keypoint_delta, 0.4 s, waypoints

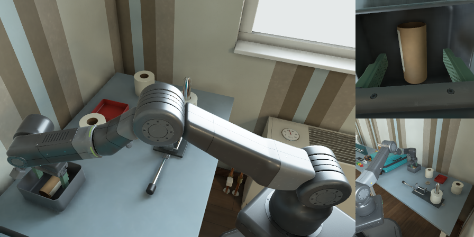R -377 719 489, -10 99 3, -95 -10 31, 84. Camera 1530, 2 67 74, 100 -4 0

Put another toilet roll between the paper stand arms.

R515444536489501476491498483
